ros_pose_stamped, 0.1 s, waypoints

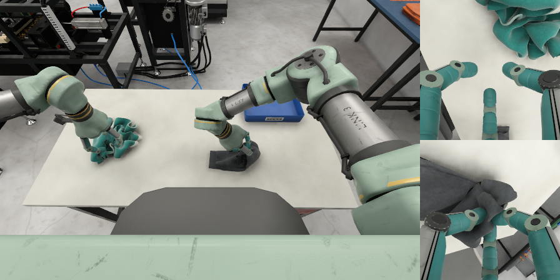R 435 -139 908, 1 -62 -78, 1 -78 62, 5, tips 0 -13 144, 7 6 142, -9 5 142. L 415 346 983, 0 0 -100, 91 42 0, 36, tips 0 26 147, 23 -13 146, -22 -13 147. Base. Head 0 57. Camera 96 4 1504, 54 0 -84, 0 -100 0
right_pose: {position: {x: 0.4351, y: -0.1387, z: 0.9078}, orientation: {x: 0.944, y: 0.004, z: 0.004, w: 0.329}}
right_gripper: {position: 0.0054}
right_thumb: {thumb_x: 0.0000, thumb_y: -0.0131, thumb_z: 0.1439}
right_index: {index_x: 0.0070, index_y: 0.0055, index_z: 0.1421}
right_middle: {middle_x: -0.0089, middle_y: 0.0047, middle_z: 0.1424}
left_pose: {position: {x: 0.4154, y: 0.3457, z: 0.9831}, orientation: {x: 0.539, y: 0.842, z: -0.001, w: 0.001}}
left_gripper: {position: 0.0363}
left_thumb: {thumb_x: 0.0000, thumb_y: 0.0262, thumb_z: 0.1468}
left_index: {index_x: 0.0226, index_y: -0.0132, index_z: 0.1462}
left_middle: {middle_x: -0.0224, middle_y: -0.0132, middle_z: 0.1468}
base: {forward: 0.0000, left: 0.0000, turn_left: 0.000}
head: {pan: 0.000, tilt: 1.000}

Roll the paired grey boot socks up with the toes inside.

right_pose: {position: {x: 0.4357, y: -0.1164, z: 0.8909}, orientation: {x: 0.941, y: 0.018, z: 0.008, w: 0.339}}
right_gripper: {position: 0.0106}
right_thumb: {thumb_x: 0.0000, thumb_y: 0.0070, thumb_z: 0.1319}
right_index: {index_x: -0.0134, index_y: -0.0075, index_z: 0.1255}
right_middle: {middle_x: 0.0140, middle_y: -0.0074, middle_z: 0.1257}
left_pose: {position: {x: 0.4155, y: 0.3451, z: 0.9833}, orientation: {x: 0.539, y: 0.842, z: 0.000, w: 0.001}}
left_gripper: {position: 0.0371}
left_thumb: {thumb_x: 0.0000, thumb_y: 0.0273, thumb_z: 0.1474}
left_index: {index_x: 0.0235, index_y: -0.0141, index_z: 0.1469}
left_middle: {middle_x: -0.0223, middle_y: -0.0132, middle_z: 0.1469}
base: {forward: 0.0007, left: 0.0006, turn_left: -0.001}
